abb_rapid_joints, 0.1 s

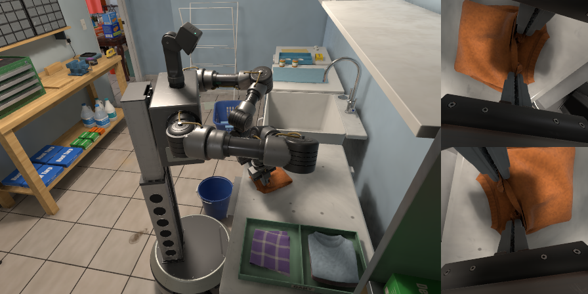R joints 93 27 -111 138 -70 -29 89, 394 -158 888, 23 15 -96, 92 29 27, 3. L joints 96 -16 -112 118 -71 -27 149, 366 -74 887, 33 -19 -93, -92 -29 -27, 3. Torso joints 740. Base. Camera 148 -1001 1713, 5 81 -58, 99 -9 -4
T_ROB_R: MoveAbsJ [92.8,26.8,-111.4,138.1,-70.1,-28.8,89.4], vmax, fine, tool0;
T_ROB_R: g_MoveTo 3.2;
T_ROB_L: MoveAbsJ [96.4,-16.2,-112.0,118.4,-71.5,-27.3,149.2], vmax, fine, tool0;
T_ROB_L: g_MoveTo 3.3;
Set_torso [739.9];
Set_base [0.0,0.0,0.0];

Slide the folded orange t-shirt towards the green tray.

T_ROB_R: MoveAbsJ [92.5,26.8,-111.5,138.1,-70.0,-28.7,89.4], vmax, fine, tool0;
T_ROB_R: g_MoveTo 9.2;
T_ROB_L: MoveAbsJ [96.0,-16.3,-112.0,118.2,-71.3,-27.1,149.1], vmax, fine, tool0;
T_ROB_L: g_MoveTo 9.3;
